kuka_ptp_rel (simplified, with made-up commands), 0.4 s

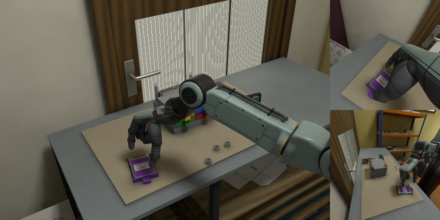R joints -35 7 96 9 -62 19, 511 382 83, -13 33 -94, 93 36 0, 55, tips 19 5 149, 19 107 150, 8 53 89, -13 49 79. Torso joints 827. Base. Camera -178 491 654, 82 -22 -53, -29 -95 -6

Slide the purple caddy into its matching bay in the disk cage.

PTP_REL {A1 -9.53, A2 -1.01, A3 1.02, A4 -24.46, A5 -4.43, A6 34.09}
GRIP(55.8)
